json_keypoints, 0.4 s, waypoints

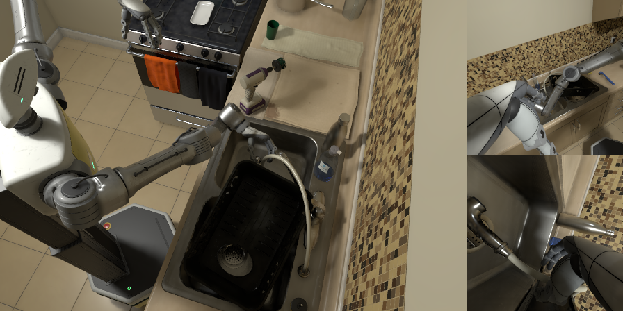R 713 -153 205, -29 -85 -43, 96 -28 -10, 44, tips 14 20 134, 25 80 135, 6 81 136, -11 81 131. L 431 253 638, -24 -25 -94, -65 76 -3, 104, tips 9 10 133, 25 -112 135, 6 -113 135, -11 -113 131. Camera 293 -690 1449, 23 43 -87, 88 -47 0
{"right": {"points": [748.4, -50.7, 256.7, 682.9, -144.2, 207.8, 743.9, -161.9, 201.6], "thumb": [13.6, 20.5, 134.3], "index": [24.8, 80.3, 135.1], "middle": [6.4, 80.7, 135.6], "ring": [-11.0, 81.2, 130.9]}, "left": {"points": [459.8, 282.5, 750.7, 390.3, 299.7, 636.2, 470.7, 205.7, 640.2], "thumb": [8.8, 9.9, 133.1], "index": [24.9, -112.4, 134.9], "middle": [6.5, -112.6, 135.3], "ring": [-11.4, -113.2, 131.3]}}

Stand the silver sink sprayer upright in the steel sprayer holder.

{"right": {"points": [743.7, -47.7, 242.2, 682.8, -152.8, 216.5, 744.1, -166.3, 205.4], "thumb": [13.3, 20.6, 134.3], "index": [24.8, 80.3, 135.2], "middle": [6.4, 80.6, 135.6]}, "left": {"points": [459.8, 283.1, 750.6, 390.3, 300.2, 636.1, 470.7, 206.3, 640.1], "middle": [6.5, -112.5, 135.3]}}
